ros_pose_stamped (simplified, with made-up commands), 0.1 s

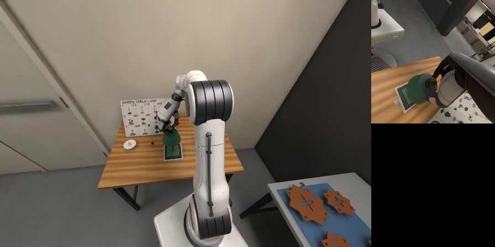R 531 -62 243, 1 1 -100, -20 98 0, 10, tips 25 43 155, 25 85 157, 9 64 89, -14 61 79, -31 59 72. Camera 14 116 797, 64 -36 -68, -49 -87 0
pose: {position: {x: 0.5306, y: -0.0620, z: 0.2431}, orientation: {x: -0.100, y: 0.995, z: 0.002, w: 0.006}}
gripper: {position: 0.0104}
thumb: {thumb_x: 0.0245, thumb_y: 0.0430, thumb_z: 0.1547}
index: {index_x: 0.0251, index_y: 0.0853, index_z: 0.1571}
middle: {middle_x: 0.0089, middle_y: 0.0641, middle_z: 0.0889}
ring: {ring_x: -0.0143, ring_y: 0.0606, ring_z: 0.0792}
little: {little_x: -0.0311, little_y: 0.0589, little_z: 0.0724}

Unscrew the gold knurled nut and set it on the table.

pose: {position: {x: 0.5302, y: -0.0624, z: 0.2427}, orientation: {x: -0.099, y: 0.995, z: 0.003, w: 0.003}}
gripper: {position: 0.0089}
thumb: {thumb_x: 0.0244, thumb_y: 0.0430, thumb_z: 0.1547}
middle: {middle_x: 0.0089, middle_y: 0.0642, middle_z: 0.0889}
ring: {ring_x: -0.0149, ring_y: 0.0605, ring_z: 0.0791}
little: {little_x: -0.0305, little_y: 0.0589, little_z: 0.0725}
